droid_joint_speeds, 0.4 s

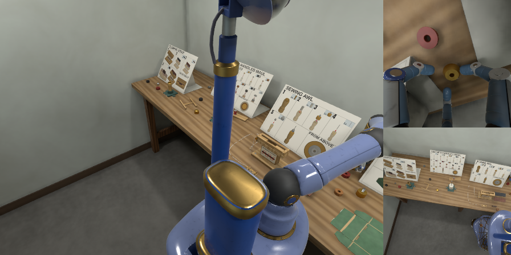R joints 22 72 46 54 -48 69 -14, 678 -42 828, -1 -2 -100, 86 51 -1, 54, tips 0 -35 136, 30 18 136, -30 18 136. Torso joints 534. Base. Camera -415 -207 1659, 46 65 -60, 80 -59 -3

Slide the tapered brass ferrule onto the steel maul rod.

[-0.01, 0.05, -0.02, -0.01, -0.01, -0.04, 0.00, 0.62, 0.000, 0.000, 0.000, 0.000, 0.000, 0.000, 0.000, 0.000, 0.000, 0.000, 0.000, 0.000, 0.000]
